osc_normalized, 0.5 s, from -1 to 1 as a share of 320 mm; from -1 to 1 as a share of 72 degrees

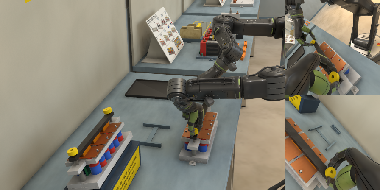R 433 115 126, -1 0 -100, 99 12 -1, 21, tips 14 29 124, 24 64 124, 6 65 124, -10 42 56, -22 42 51. L 476 382 125, 0 -1 -100, 39 92 -1, 21, tips 16 -29 124, 23 -65 125, 5 -66 124, -10 -42 57, -22 -41 51. Base. Camera 460 1639 822, 14 -90 -40, -99 -14 -4

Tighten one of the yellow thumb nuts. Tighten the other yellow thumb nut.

[-0.004, -0.001, 0.000, 0.005, -0.004, -0.557, 0.53, -0.016, -0.099, 0.035, 0.006, 0.047, 0.014, 0.003, 0.046, 0.017, 0.001, -0.002, -0.001, 0.000, 0.000, 0.000, 0.003, 0.001, 0.002, -0.002, -0.002, -0.557, 0.53, -0.005, 0.092, 0.033, 0.008, -0.045, 0.013, 0.000, -0.044, 0.016, 0.004, 0.001, 0.000, 0.000, 0.000, 0.000, 0.000, 0.000, 0.000]
